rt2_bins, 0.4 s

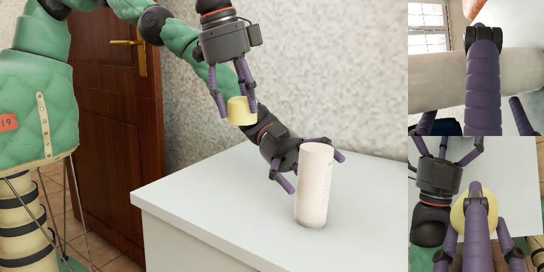R 687 203 194, 21 15 -97, 27 -96 -9, 54. L 838 230 68, 85 -46 -26, -44 -34 -83, 102. Camera 1012 -275 319, -63 72 -30, 76 65 -1

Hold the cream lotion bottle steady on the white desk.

0 128 128 128 128 128 128 191 132 125 127 128 127 127 0
